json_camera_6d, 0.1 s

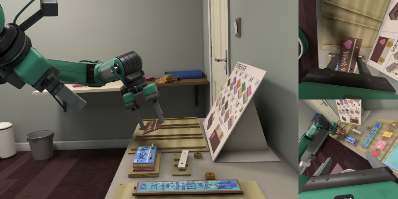R -169 -23 570, 38 44 82, 66 49 -57, 110. L 10 77 974, 37 92 14, 92 -35 -15, 58. Camera 354, -6 -98 -18
{"right": {"position": [-0.169, -0.023, 0.570], "rotation": [0.651, -0.752, 0.103, 0.658, 0.492, -0.570], "gripper": 0.110}, "left": {"position": [0.010, 0.077, 0.974], "rotation": [0.090, -0.186, 0.978, 0.924, -0.350, -0.152], "gripper": 0.058}}

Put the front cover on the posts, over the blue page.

{"right": {"position": [-0.169, -0.023, 0.570], "rotation": [0.651, -0.752, 0.102, 0.658, 0.493, -0.569], "gripper": 0.110}, "left": {"position": [-0.003, 0.092, 0.925], "rotation": [0.091, -0.169, 0.981, 0.964, -0.231, -0.129], "gripper": 0.054}}
